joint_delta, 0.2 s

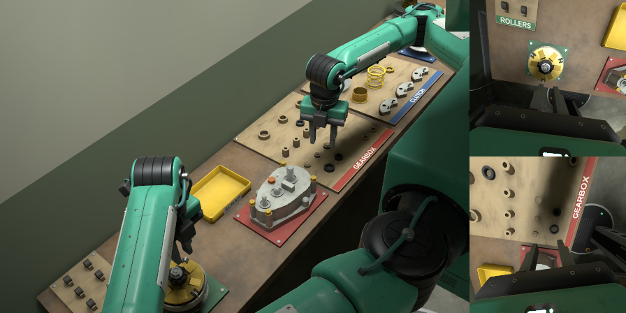R joints 79 43 -83 126 -96 94 -26, 442 -145 104, 0 1 -100, -95 -32 0, 40. L joints 94 76 -87 127 -85 95 51, 438 359 175, 0 0 -100, -1 -100 0, 19. Torso joints 611. Base. Camera -32 628 880, 54 -51 -67, -75 -66 -10

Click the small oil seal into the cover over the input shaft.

R473573480526468470276500 B500500500
